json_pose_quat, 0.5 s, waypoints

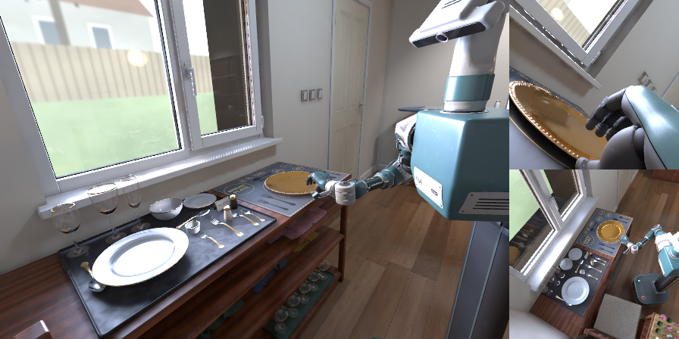R 359 -433 814, 36 -65 -67, 33 -58 74, 34, tips 14 19 125, 22 68 125, 4 68 126, -12 68 121, -28 70 109. Base. Camera 391 605 1245, 20 -93 -31, -98 -19 -7
{"arm": {"position": [0.359, -0.433, 0.814], "rotation": [0.395, 0.883, 0.232, 0.100], "gripper": 0.034, "thumb": [0.014, 0.019, 0.125], "index": [0.022, 0.068, 0.125], "middle": [0.004, 0.068, 0.126], "ring": [-0.012, 0.068, 0.121], "little": [-0.028, 0.070, 0.109]}, "base": [0.000, 0.000, 0.000]}

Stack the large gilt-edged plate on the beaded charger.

{"arm": {"position": [0.479, -0.265, 0.834], "rotation": [0.373, 0.803, 0.425, 0.191], "gripper": 0.027, "thumb": [0.015, 0.026, 0.124], "little": [-0.028, 0.069, 0.109]}}
